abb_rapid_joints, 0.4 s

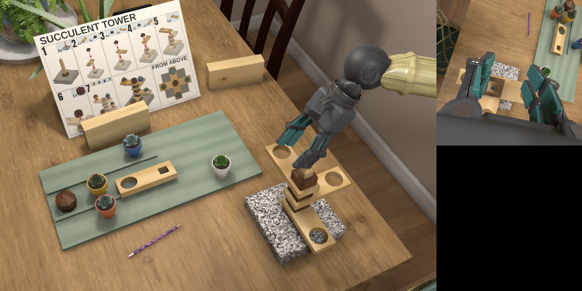R joints 111 65 79 121 121 67 -38, 612 -183 288, 1 53 -85, 100 -1 1, 56. Torso joints 578. Camera 94 272 1123, 56 -29 -78, -43 -90 2
MoveAbsJ [111.3,65.1,79.4,120.7,120.9,66.6,-38.1], vmax, fine, tool0;
g_MoveTo 56.3;
Set_torso [578.3];

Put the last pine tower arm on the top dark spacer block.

MoveAbsJ [106.4,55.4,80.4,111.8,124.3,61.0,-38.9], vmax, fine, tool0;
g_MoveTo 69.6;
Set_torso [577.3];
